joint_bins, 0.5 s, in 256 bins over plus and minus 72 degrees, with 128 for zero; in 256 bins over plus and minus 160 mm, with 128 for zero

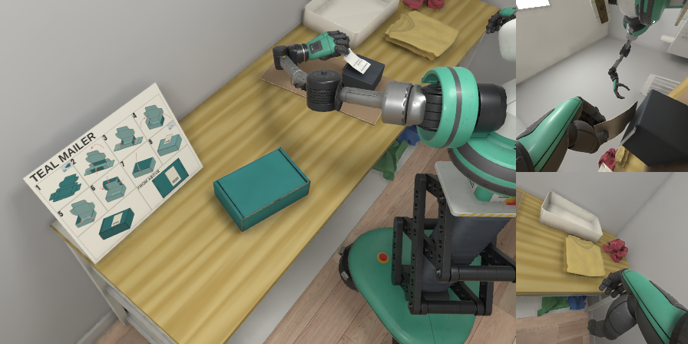R joints 120 55 -113 111 74 -49 45, 552 -148 176, 3 3 -100, 94 33 4, 56, tips 15 11 124, 21 82 125, 4 82 125, -13 83 122, -28 85 109. L joints 65 64 -79 52 6 93 43, 519 362 126, 44 -76 -47, 19 59 -78, 0, tips 14 -43 123, 21 -56 124, 5 -55 123, -12 -70 122, -27 -72 110. Torso joints 232. Base. Camera -730 653 1149, 59 0 -81, 1 -100 1

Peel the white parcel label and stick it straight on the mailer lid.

128 128 128 128 128 128 128 149 128 128 128 128 128 128 128 128 128 128 128 128 128 128 128 134 141 125 151 138 114 129 1 128 128 128 128 128 128 128 128 128 128 128 128 128 128 128 128 128 128 128
